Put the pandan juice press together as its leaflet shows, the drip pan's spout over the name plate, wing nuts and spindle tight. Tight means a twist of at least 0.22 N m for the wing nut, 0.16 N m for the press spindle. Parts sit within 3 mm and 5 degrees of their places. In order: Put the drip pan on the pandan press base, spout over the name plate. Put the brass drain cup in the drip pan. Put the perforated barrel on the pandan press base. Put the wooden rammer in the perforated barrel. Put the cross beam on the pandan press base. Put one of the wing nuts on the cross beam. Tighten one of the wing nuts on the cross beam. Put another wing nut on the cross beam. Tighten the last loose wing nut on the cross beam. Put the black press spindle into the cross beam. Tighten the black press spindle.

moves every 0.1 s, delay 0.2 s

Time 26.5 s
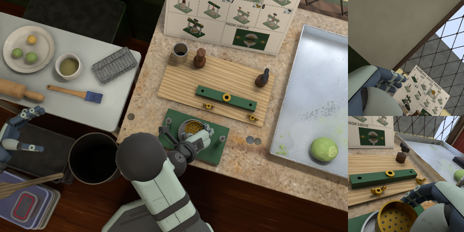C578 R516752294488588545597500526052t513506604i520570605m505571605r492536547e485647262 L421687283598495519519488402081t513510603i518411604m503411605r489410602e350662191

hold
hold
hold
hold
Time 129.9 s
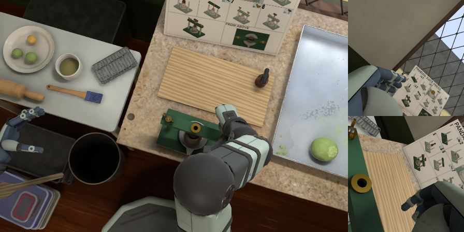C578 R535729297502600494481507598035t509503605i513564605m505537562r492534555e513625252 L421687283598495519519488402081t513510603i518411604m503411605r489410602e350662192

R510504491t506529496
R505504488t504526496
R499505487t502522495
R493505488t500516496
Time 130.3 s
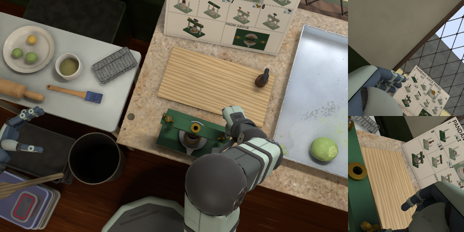C578 R539729295502600494480507598025t521513605i513564605m505537562r492534555e517625251 L421687283598495519519488402081t513510603i518411604m503411605r489410602e350662192

R487505490t498510497
R482505496t499505499
R480502500t502500500
R483497502t507498501
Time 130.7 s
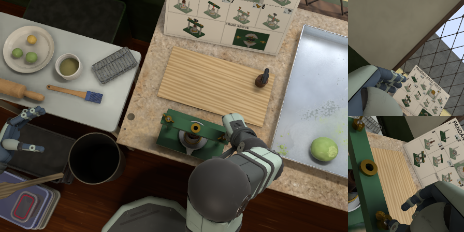C578 R537729290502600495481506598009t512529602i513564605m505537562r492534555e515623248 L422687283598496519519488402081t513510603i518411604m503411605r489410602e350662192

R486493502500497502500t512497501
R490490500500486502500t516497501
R496491499500474501500t511499500e524498500
R500494498500463501500t510499500e533502505
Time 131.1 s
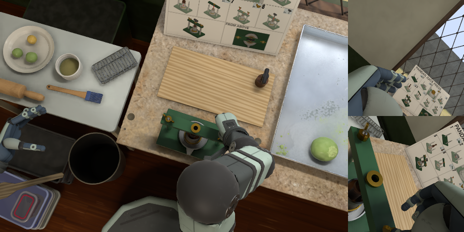C578 R533728291502600494477506597017t510521604i513564605m505537562r492534555e513622247 L421687284598495519519488402081t513510603i518411604m503411605r489410602e350662192

R503498498500457501500t502497500e534507509
R504500498500455501500t495495501
R503500497500454501500t493495500
R502500497500454501500t494497500
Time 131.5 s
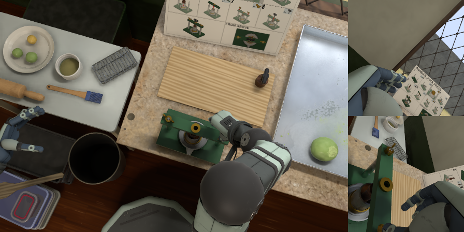C578 R532726290504600496436506577019t520519604i513564605m505537562r492534555e523623248 L421687283598495519519488402081t513510603i518411604m503411605r489410602e350662192

R502500497499454501500
R502500497499455500500
R502499496500455500500
R502499496500455501500
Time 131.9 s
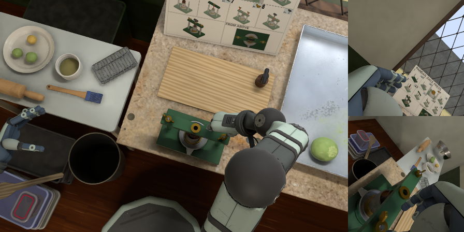C578 R534726289505600499401505513023t513515604i513564605m505537562r492534555e532629255 L421687283598495519519488402081t513510603i518411604m503411605r489410602e350662192

R502500496499454501500
R503500497499455500500
R503500497500455500500e482511513
R502500496500455501500
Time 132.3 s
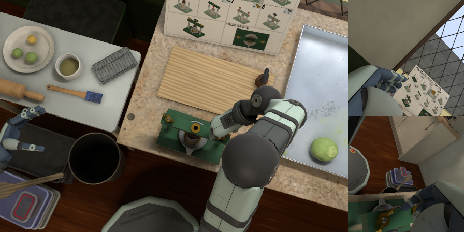C578 R535726288504600502414505449023t513515604i513564605m505537562r492534555e528635262 L421687283598495519519488402081t513510603i518411604m503411605r489410602e350662192

R503500496500455500500e466508509
R503500497500454500500e454510508
R502501497499458500500
R501504497499469500500
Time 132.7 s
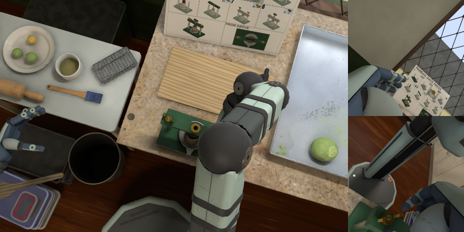C578 R536726288502600505455505411023t513515604i513564605m505537562r492534555e519638265 L421687283598495519519488402081t513510603i518411604m503411605r489410602e350662191

R501508498500482500500
R502510498501492501500
R502509498
R502505498500500500500
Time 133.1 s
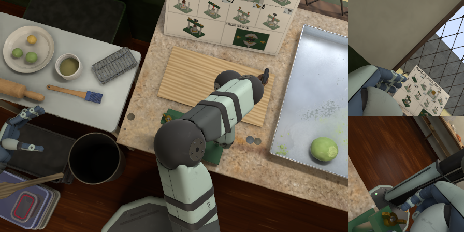C578 R536728287501600505499505400023t513515604i513564605m505537562r492534555e502644268 L421687283598495519519488402081t513510603i518411604m503411605r489410602e350662192

hold
hold
R500500499500504500500t500501500
R500500498500508500500t500504500i500497500
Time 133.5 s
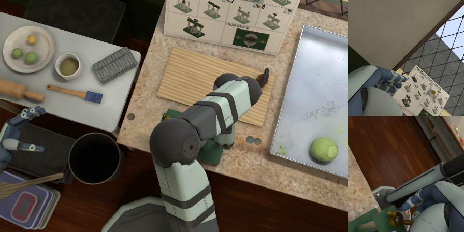C578 R537730287500600505501505400023t513515604i513564605m505537562r492534555e500646268 L421687283598495519519488402081t513510603i518411604m503411605r489410602e350662191

R501500497500510500500t500505500i500496500
R501500497500512500500
R500500498500521500500t500504500i500496500
R500500499501531500500t500499500i500501500
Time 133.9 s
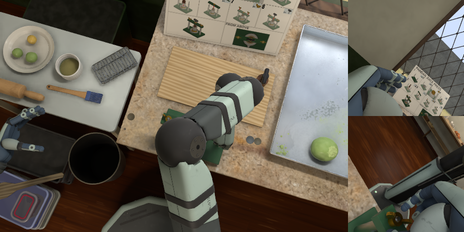C578 R536730287501600505493505400019t513518604i513562605m505537562r492534555e504644268 L421687283598495519519488402081t513510603i518411604m503411605r489410602e350662191

R501500499501537500500t500509498i501491498m500500499r500500499
R501500499500539500500t500499500i499500500m500500501r500500501
R500499499500539500500t500502500i500498500r500500501
R500499499500539499500t502515496i502486496m500500499r500500499
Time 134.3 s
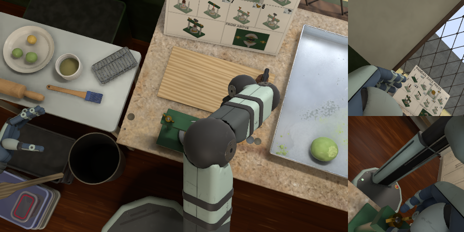C578 R537730286503600505448505415012t513523603i513557604m505537562r492534555e522639266 L421687283598495519519488402081t513510603i518411604m503411605r489410602e350662191

R500499498500539499500t504530488i505471488m500500497r500500497
R500499498501536500500t504530487i504472487
R500499498501523500500t504524491i503480492m500500497r500500498
R500499498500509500500t504516495i502487496m500500497r500500498
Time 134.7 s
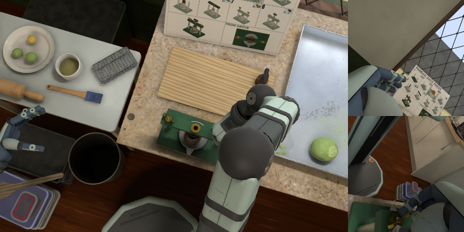C578 R536731287505600502414505449006t511526603i514552604m505537561r492534554e531635262 L421687283598495519519488402081t513510603i518411604m503411605r489410602e350662191

Rt504506499i500496499r500500498
Rt504502499i501500500m500500497r500500498
R502502499t503499501i499504501r500500498
R503502498500503500500t503497501i499505501m500500498r500501498
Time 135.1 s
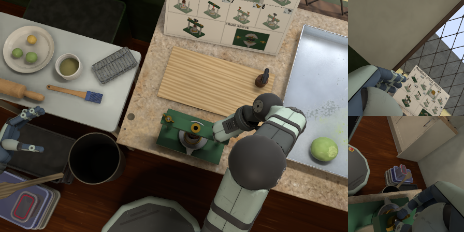C578 R536730286505600501405505468000t510531602i514547603m505537557r492534551e534633259 L421687283598495519519488402081t513510603i518411604m503411605r489410602e350662192

R505503496500507499500t503495502i499506502
R506503495500509499500t503494502i499506502m500500501r500501500
R507504494500510499500i499506502m500500502r500500502
R506504495500515500500t504492502i499505501m500500503
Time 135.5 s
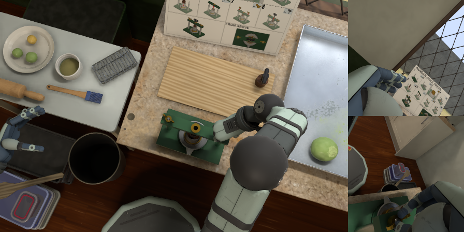C578 R536730286505600501403505475000t509531602i514549603m505537555r492534549e535632258 L421687283598495519519488402081t513510603i518411604m503411605r489410602e350662192

R505503496500519500500t504494502i500500501m500500503r500500503
R505503497499521500500t504491502i500501500m500500503
R504503497499522499500r500500502
R504503497500522499500t505493503i500498500m500500502
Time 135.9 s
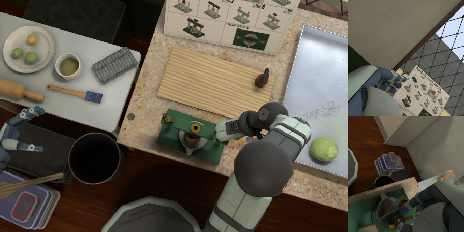C578 R537730285505600501400505493001t508533602i513555605m505537558r492534551e536631256 L421687283598495519519488402081t513510603i518411604m503411605r489410602e350662191

R502501499501521499500t503499501
R502500499500521499500r500500501
R502500499500522499500
R502501499500522499500i500495499
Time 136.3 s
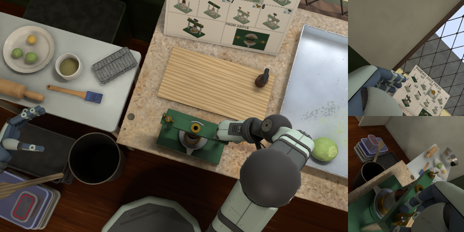C578 R538731285505600498404505528011t511524604i513559606m505536560r492534553e537628252 L421687283598495519519488402081t513510603i518411604m503411605r489410602e350662192

R503500499501522499500m500500501
R503500499501522499500
R503500500500522499500t501501500
R504501500500522499500
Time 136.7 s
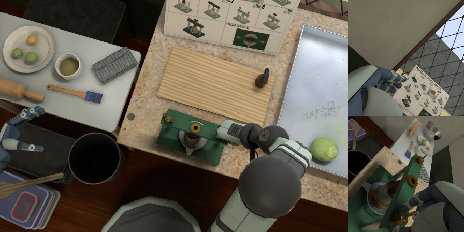C578 R537731285504600497415505553011t511525604i513559606m505536561r492534554e536626249 L421687283598495519519488402081t513510603i518411604m503411605r489410602e350662192

R504501500501521499500e485498502
R504500499501522499500e479500507
R504500499500522499500e478499505
R505500499500522499500t501500500
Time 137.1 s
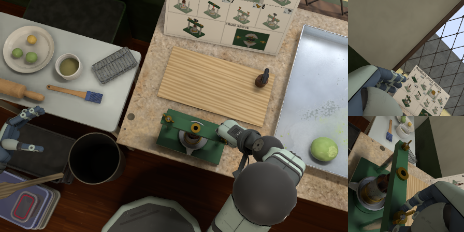C578 R537731285502600496438504579011t512525604i513560606m505536561r492534554e530624248 L421687283598495519519488402081t513510603i518411604m503411605r489410602e350662192

R505501499500522499500t501496500i500497499m500500501r500499502
R505501499500521499500i500496499
R504500498500513499500i500495498
R502500498500505499500i500494498
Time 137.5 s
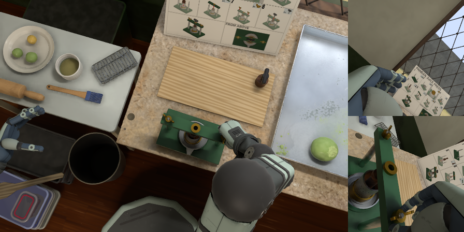C578 R537731285501600495466505594012t513524604i513561606m505536562r492534555e523623248 L421687283598495519519488402081t513510603i518411604m503411605r489410602e350662192

Ri500493498
Ri500492498
R501499499500500500500i500491499
Ri500491499
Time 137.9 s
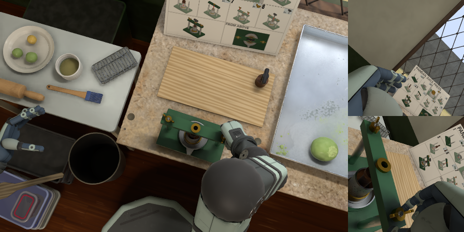C578 R537731285501600495474505597015t513522604i513561605m505536562r492533556e522623248 L421687283598495519519488402081t513510603i518411604m503411605r489410602e350662192

Ri500491499
Ri501491498
Ri501490498
hold
R501499499500502499500i501490498
R500499500500506499500
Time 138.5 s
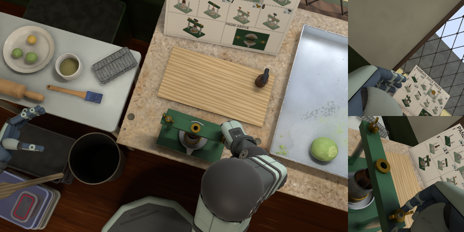C578 R537731285500600495475505597014t513521604i512559605m505536562r492533556e522623248 L421687283598495519519488402081t513510603i518411604m503411605r489410602e350662192

R500499501500508500500i501490498
R500498502500509500500
R500498501500513499500
R501498500500517499500
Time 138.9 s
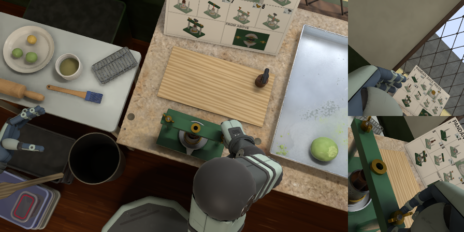C578 R537731287499600495485505599012t513521604i513555605m505536562r492533556e517623249 L421687283598495519519488402081t513510603i518411604m503411605r489410602e350662191

R501499499501514499500i501495499
Ri501496499
R501499498500502500500i501497499
Ri500498499
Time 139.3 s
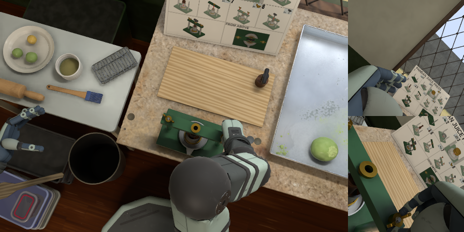C578 R536731287499600496504504600011t513521604i513553605m505536562r492533556e509624249 L421687283598495519519488402081t513510603i518411604m503411605r489410602e350662192

Ri500499499
R501499499500499499500
R501497499500493499500t500497500i499503500
R501495499500485500500i499504500
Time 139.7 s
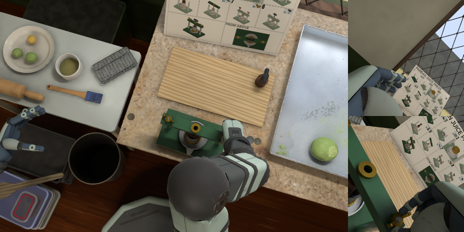C578 R536731287498600495504505600011t513521604i513554605m505536562r492533556e509624249 L421687283598495519519488402081t513510603i518411604m503411605r489410602e350662192

R501490499500483501500i499505500
R501487500500485500500i500504500
R500488500500478500500
R499494500499465500500i500502501
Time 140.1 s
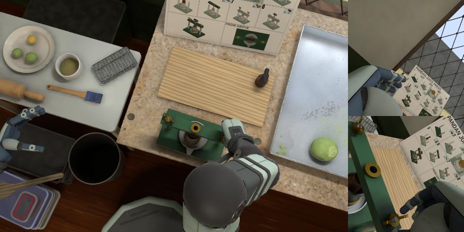C578 R537727287500600495483505598017t513519604i513559605m505536562r492533556e516621245 L422687283598495519519488402081t513510603i518411604m503411605r489410602e350662192

R500498499499456501500e535506507
R502500499500453501500
R501500499500452501500
R499499499500451501500
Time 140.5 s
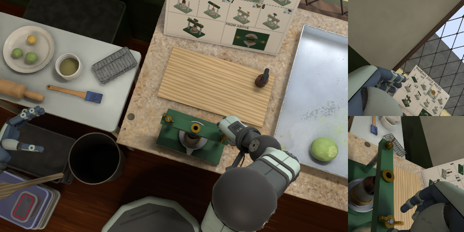C578 R537726287503600496432505574018t513519604i513561606m505536562r492533556e529622246 L421687283598495519519488402081t513510603i518411604m503411605r489410602e350662192

R499499499499451500500
R499500499499451500500
R500500499499451501500
R500500498500452501500
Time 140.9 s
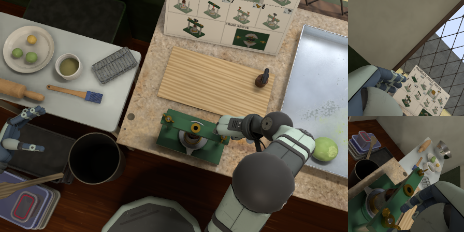C578 R537725287505600498401505512018t513519604i513561606m505536562r492533556e534628253 L421687283598495519519488402081t513510603i518411604m503411605r489410602e350662192

R500500498500452501500
R499499498500451500500
R499499498499451500500
R499500498499452500500e470512514
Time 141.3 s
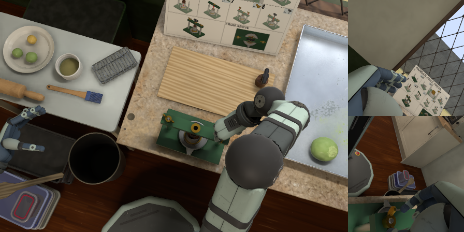C578 R537726287505600502417505445018t513519604i513561606m505536562r492533556e530634261 L422687283598496519519488402081t513510603i518411604m503411605r489410602e350662192

R500500499500452501500
R501500499500452501500e451511508
R501500498500452500500
R500500498500452500500
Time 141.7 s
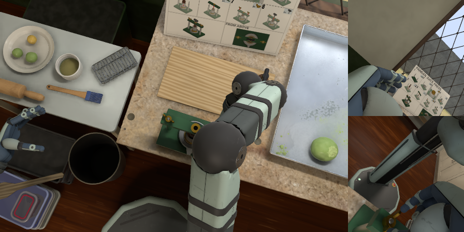C578 R537726287502600505464505407018t513519604i513561606m505536562r492533556e519638265 L421687283598495519519488402081t513510603i518411604m503411605r489410602e350662191

R499503499500461500500
R500508499500474500500e457533502
R502511499500487501500e475532506
R502512499e489523507
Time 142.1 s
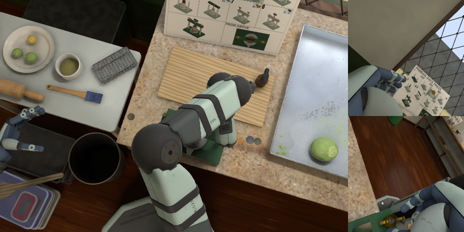C578 R536727287500600505526505404018t513519604i513561606m505536562r492533556e489650266 L421687283598495519519488402081t513510603i518411604m503411605r489410602e350662191

R501508499500499500500
R501503499
hold
hold
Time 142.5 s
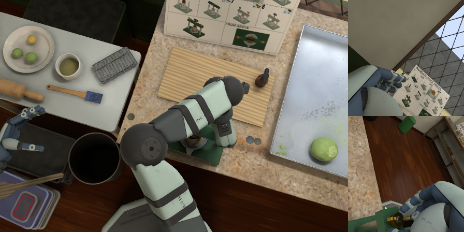C578 R537730287500600505531505405018t513519604i513561606m505536562r492533556e485656268 L421687283598495519519488402081t513510603i518411604m503411605r489410602e350662191

R501500498500504500500i500498500
R501500498500508500500t500501500e513490502
R501500498500510500500t501510498i501489497m500500499r500500499
R501499497500511500500t500501501i500498500m499500500e518486501
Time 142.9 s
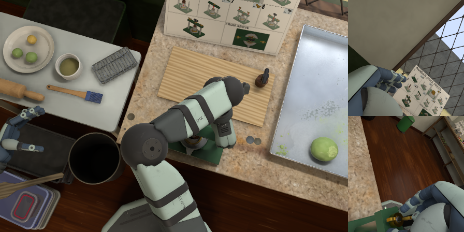C578 R537730286500600505527505404017t513518604i513560606m505536562r492533556e486656268 L421687283598495519519488402081t513510603i518411604m503411605r489410602e350662191

R501500497500515500500t500501500i500498500e526481500
R500499498500519500500t501512497i502488497m500500499r500501499
R501499499500521500500t500501500i500501500m500500501r500500501
R501500499500521500500t500499501r500500501
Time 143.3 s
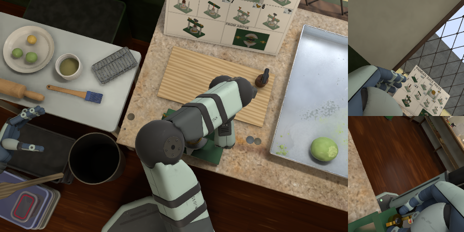C578 R536730286501600505505505400010t513522604i513554605m505536562r492534555e497648268 L421687283598495519519488402081t513510603i518411604m503411605r489410602e350662191

R501500498501522500500i498507501m500500501
R501499498501522500500i499505501
R501500499500522500500t502499500i499503501
R501500499500522500500
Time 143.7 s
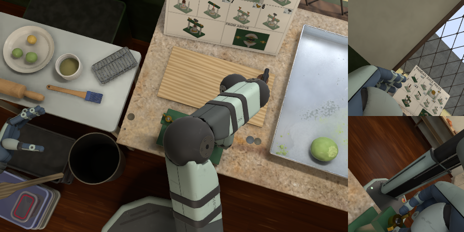C578 R537730286502600505478505403013t511521605i513557605m505536563r492534556e507644269 L421687283598495519519488402081t513510603i518411604m503411605r489410602e350662191

R501500499500522500500t503500500i500499500
R501500499500521500500t504500500
R502499499500522500500
R501499499501522500500
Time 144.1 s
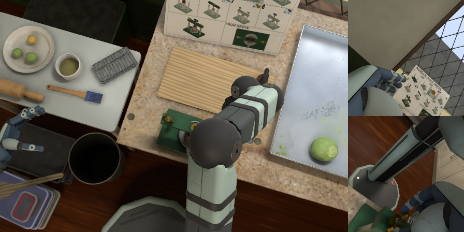C578 R536731286503600503449505414014t511521605i513559606m505536563r492534556e518640267 L421687283598495519519488402081t513510603i518411604m503411605r489410602e350662191

R501500498501522500500t504500500
R502500498500522499500t505500500
R502499498500522499500
R501499499500522500500
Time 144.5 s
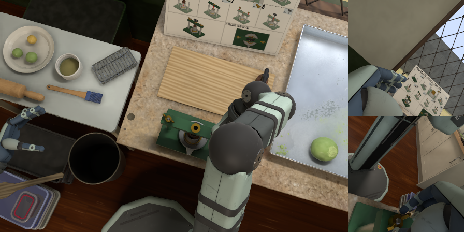C578 R536731286504600503425505434013t511521604i513558606m505536563r492534556e526638265 L421687283598495519519488402081t513510603i518411604m503411605r489410602e350662191

R501499498501522500500
R501499498501521500500
R501499498500521499500
R501500499500522499500
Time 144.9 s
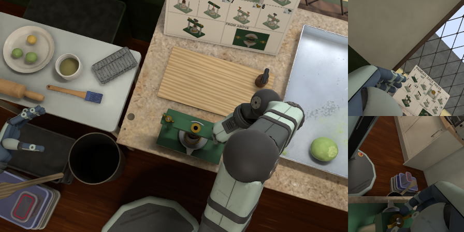C578 R537730286505600501407505464014t513521604i513558606m505536563r492534556e533634261 L421687283598495519519488402081t513510603i518411604m503411605r489410602e350662191

R501500499501522500500
R501499498501520500500
R501499498500513500500t502501500
hold
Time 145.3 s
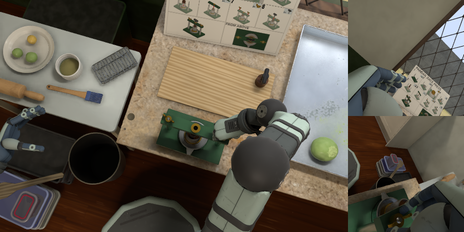C578 R537731286505600500401504490014t514521604i513558606m505536563r492534556e535633258 L421687283598495519519488402081t513510603i518411604m503411605r489410602e350662191

hold
hold
R500499498500504499500t501501500
R499499499500508499500
R499499499501510500500
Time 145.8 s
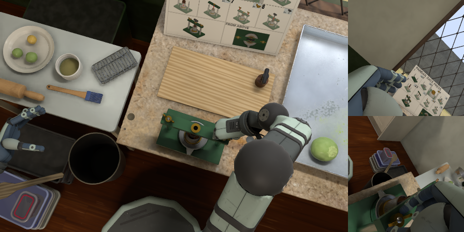C578 R537731286504600499400504498013t514521604i513558606m505536562r492534556e536632257 L421687283598495519519488402081t513510603i518411604m503411605r489410602e350662192

R499499499501511500500
R499499499500515500500
R499499499500519500500
R500499499501521500500
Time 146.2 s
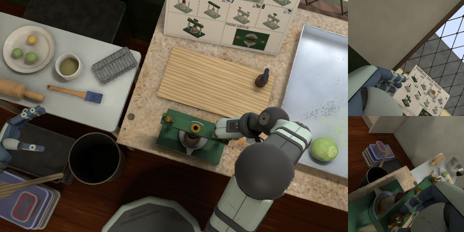C578 R537730286505600499401505511014t513521605i513558606m505536563r492534556e536630255 L421687283598495519519488402081t513510603i518411604m503411605r489410602e350662192

R500499499501521500500
R500499499500522499500
R500499499500522499500
R500499499500522500500t501502500i500499500
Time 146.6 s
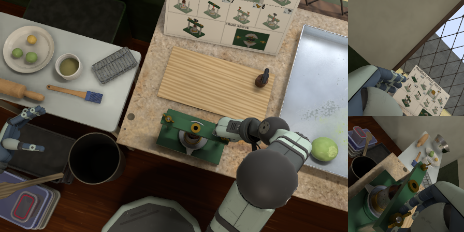C578 R537730286504600497408505539014t513521605i513558606m505536563r492534556e536628252 L421687283598495519519488402081t513510603i518411604m503411605r489410602e350662192

R500499499501522500500
R500499499501522500500
R500499499501521500500t501503499
R500499499500521499500i500499499
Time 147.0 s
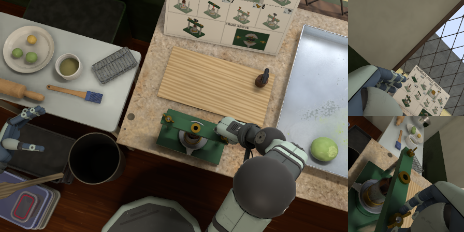C578 R536730287503600496428505569013t513521605i513558606m505536562r492534556e533624248 L421687283598495519519488402081t513510603i518411604m503411605r489410602e350662192

R500499499500521499500
R500499499500522500500e481497501
R500499499501522500500
R500500499501522500500
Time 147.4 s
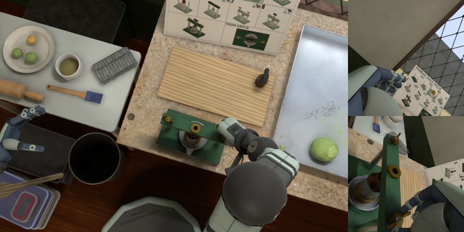C578 R536730287502600495448505586013t512522604i513557605m505536562r492534556e529623247 L421687283598495519519488402081t513510603i518411604m503411605r489410602e350662192

R500500499500520500500t501507499i501494499m500500499r500500499
R500499499500512500500t501512497i501489497m500500497r500500497
Rt502516496i502485496
R501500499500501500500t502511497i501490497m500500497
